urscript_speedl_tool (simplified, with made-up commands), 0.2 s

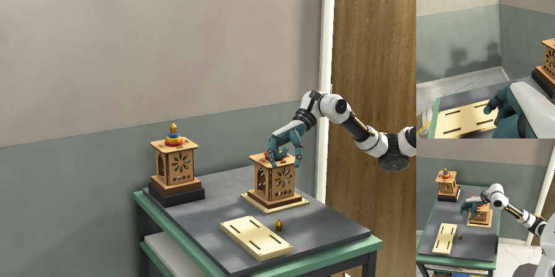R 203 545 1449, -2 74 -68, -100 1 4, 30, tips 15 16 125, 15 78 125, 7 44 74, -10 41 66, -21 39 60. Base. Camera 748, -1 31 95, 100 2 0

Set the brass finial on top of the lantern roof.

speedl(in_tool([-0.027, 0.002, 0.230, -0.39, 0.10, 0.41]), a=5)
rq_move(176)
set_thumb([0.000, 0.000, 0.000])
set_index([0.000, 0.000, 0.000])
set_middle([0.000, 0.000, 0.000])
set_ring([0.000, 0.000, 0.000])
set_little([0.000, 0.000, 0.000])
set_base([0.000, 0.000, 0.00])
